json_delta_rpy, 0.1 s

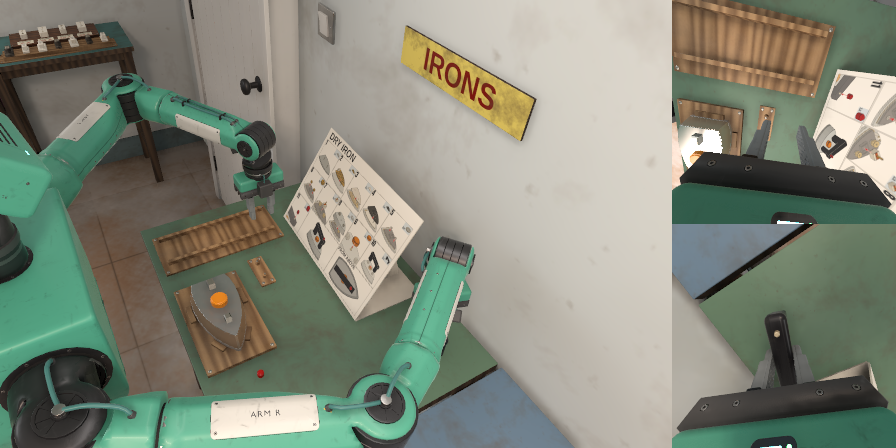R 757 -216 59, 0 -1 -100, -94 35 0, 25. L 549 231 139, 0 1 -100, 100 -2 0, 39. Base. Camera 201 -642 936, 41 62 -67, 85 -52 4

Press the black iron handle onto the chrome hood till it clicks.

{"right": {"position": {"x": -20.1, "y": -1.4, "z": 9.5}, "rotation": {"roll": 0.2, "pitch": -0.1, "yaw": 0.8}, "grip": 0.11}, "left": {"position": {"x": -0.1, "y": 0.4, "z": -0.1}}}
